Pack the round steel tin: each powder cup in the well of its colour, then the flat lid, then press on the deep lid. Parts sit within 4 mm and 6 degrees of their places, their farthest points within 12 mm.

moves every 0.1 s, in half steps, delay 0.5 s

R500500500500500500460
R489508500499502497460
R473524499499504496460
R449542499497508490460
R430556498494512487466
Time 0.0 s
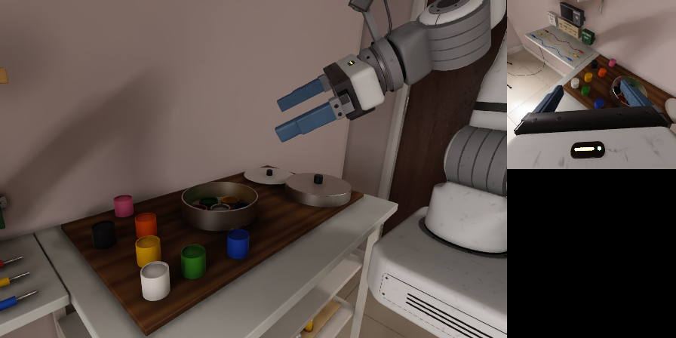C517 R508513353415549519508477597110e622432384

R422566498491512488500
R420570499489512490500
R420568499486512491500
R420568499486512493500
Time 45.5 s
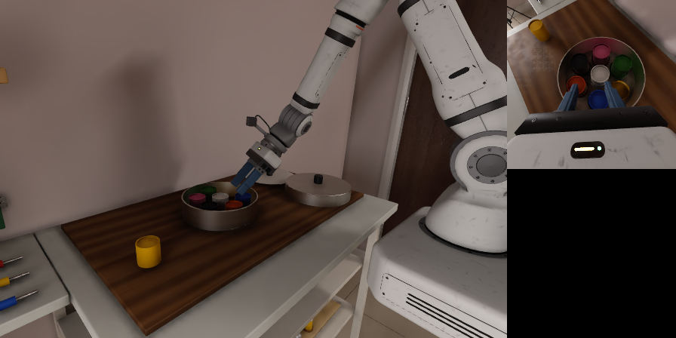C517 R486568415438576479468500595051e565444401

R441498417500492500500
R439498416500492500500
R439500416499492497500
R439502416499492497500
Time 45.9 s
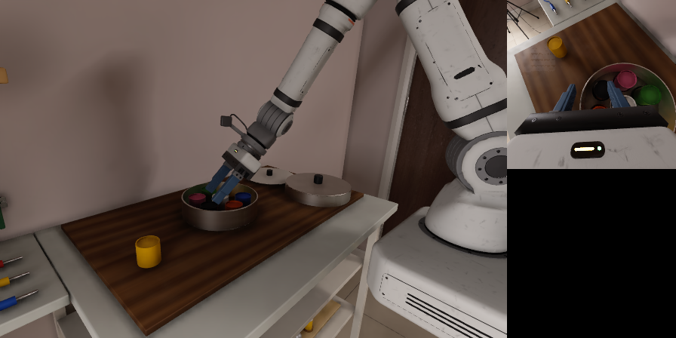C517 R473567397440577476462500593060e559446393

R446504425500492500500
R458504440
R471506462500498500500
R485508482
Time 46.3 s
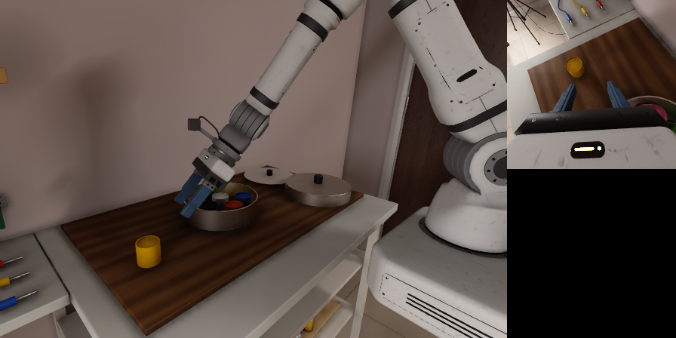C517 R459567378443578473457500590060e552449385

R497508497
R500502500
hold
hold
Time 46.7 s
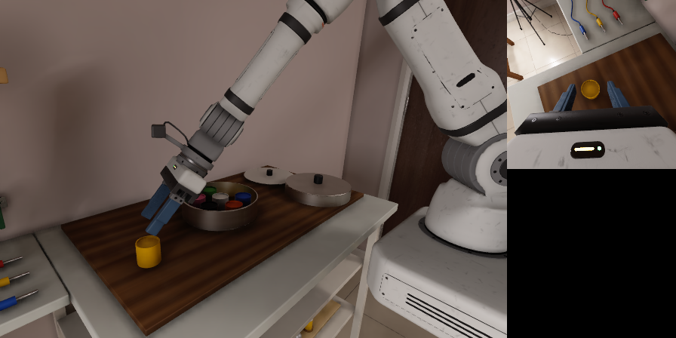C517 R449568365444578471454500589060e545453379

hold
R502522501
R502542501500500500489
R499542502
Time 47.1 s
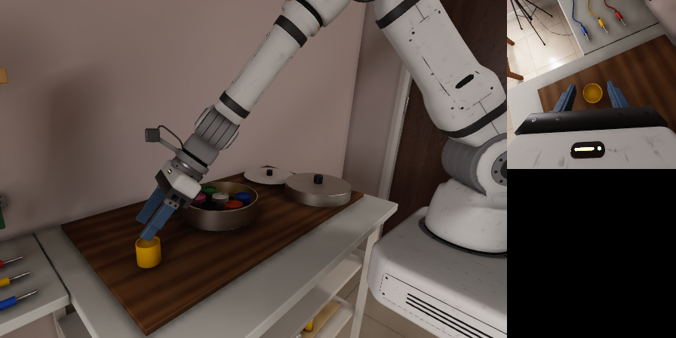C517 R449569364444578471454500589060e544454378

R499526502
R500512500
R500504500
hold
R500500500500500500487
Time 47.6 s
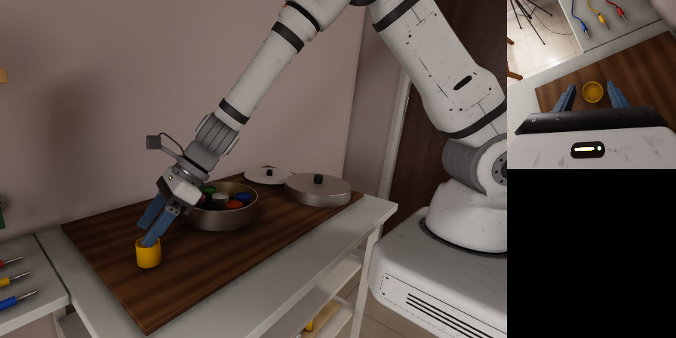C517 R449575364445578471454500589060e541457379

hold
hold
hold
hold
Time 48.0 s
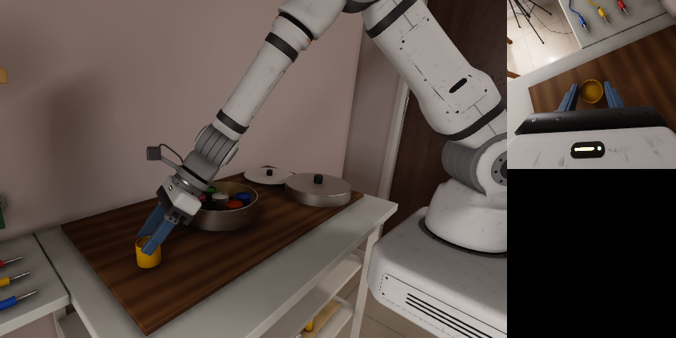C517 R449577365445578471454500589049e540458379

R501500498500500500490
hold
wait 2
R500488500
R503476503
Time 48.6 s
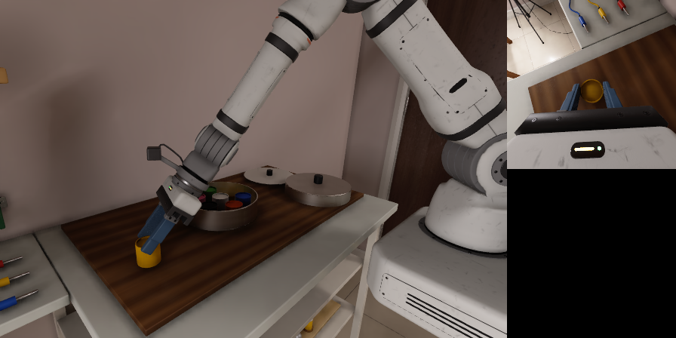C517 R449577365444578471454500589043e540458379

R510456519500498500500
R518442538500496500500
R529446561500494500500
R539462576500494500500
R542474585500494500500
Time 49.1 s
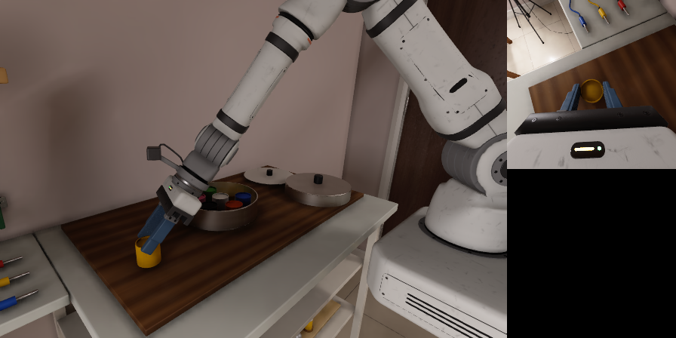C517 R449576364445578471454500589043e541457379

R541480587500494500500
R541484587500494500500
R543488588500494500500
R543490588500494500500
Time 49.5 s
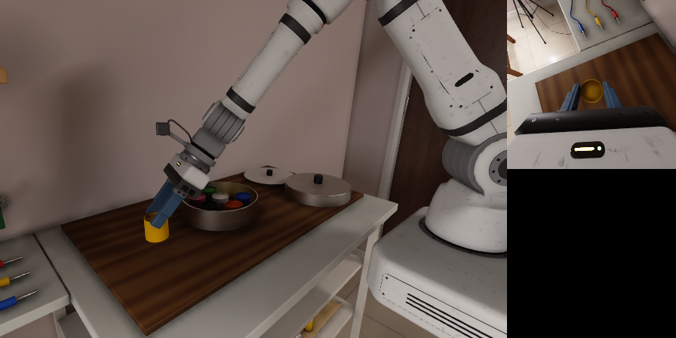C517 R454565374445578469451500587043e550450385

R543492588500494500500
R540494589500492500500
R542494590500492500500
R542498590500494500500
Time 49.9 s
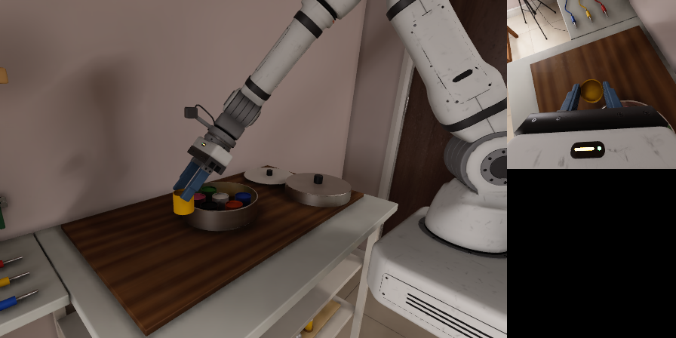C517 R463561394447578466447500585043e556448394

R542500585502496501500
R535506574503496499500
R528510559500496500500
R517516536500498500500
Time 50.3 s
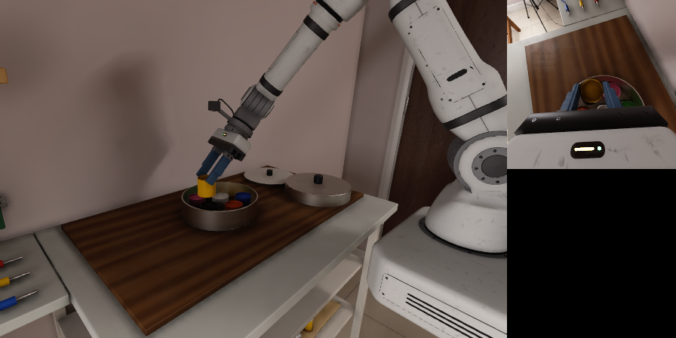C517 R473559413449577463442500582043e561448404

R507516515
R501510504
R500506500
hold
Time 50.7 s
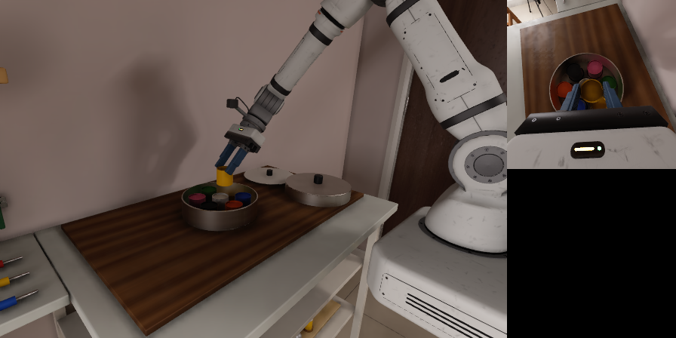C517 R481560431450578462439500579043e563450412

hold
hold
R502522501
R502544501
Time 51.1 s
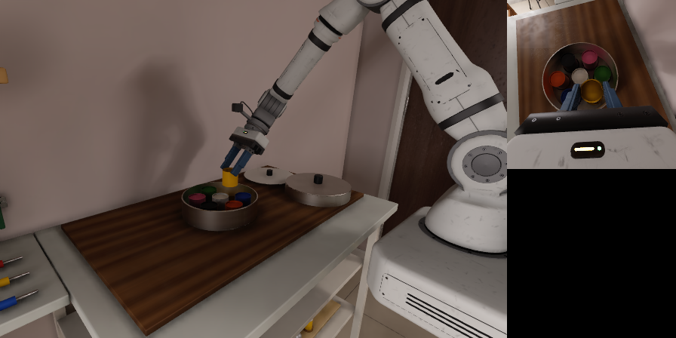C517 R483563434450578462439500579043e562451414

R499548502
R500540500
R502528501
R502522501
